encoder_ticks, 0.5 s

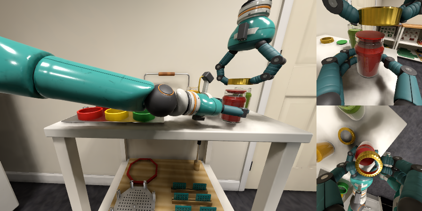R joints 110 107 -70 127 109 -89 -148, 391 -338 914, 0 0 -100, -97 -26 0, 50, tips 0 -35 135, 12 32 131, -12 32 131. L joints 105 17 -89 88 131 9 35, 402 -338 841, 2 -99 -16, -100 -2 -1, 51, tips 0 33 145, 12 -35 147, -12 -34 147. Torso joints 356. Base. Camera 180 -30 927, 92 -31 -25, -32 -95 0
3305,3269,1255,3494,3284,1033,365,50,0,-35,135,12,32,131,-12,32,131,3238,2239,1037,3044,3533,2150,2450,51,0,33,145,12,-35,147,-12,-34,147,356,0,0,2048

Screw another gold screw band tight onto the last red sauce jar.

3295,3249,1260,3494,3275,1044,279,35,0,-24,132,12,24,129,-12,23,128,3237,2239,1038,3044,3532,2150,2450,36,0,-7,126,12,1,135,-12,1,135,356,0,0,2048
